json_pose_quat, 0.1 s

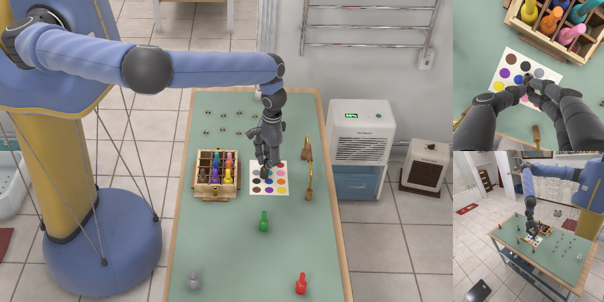R 802 -118 84, -4 3 -100, -65 76 4, 3, tips 0 -14 176, 15 12 178, -15 10 177. Base. Camera 1113 -1448 1309, -24 71 -66, 95 32 0
{"arm": {"position": [0.802, -0.118, 0.084], "rotation": [0.014, 0.344, -0.939, -0.019], "gripper": 0.003, "thumb": [0.000, -0.014, 0.176], "index": [0.015, 0.012, 0.178], "middle": [-0.015, 0.010, 0.177]}, "base": [0.000, 0.000, 0.000]}

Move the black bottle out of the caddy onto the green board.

{"arm": {"position": [0.802, -0.118, 0.080], "gripper": 0.000, "thumb": [0.000, -0.012, 0.176], "index": [0.015, 0.009, 0.176]}}
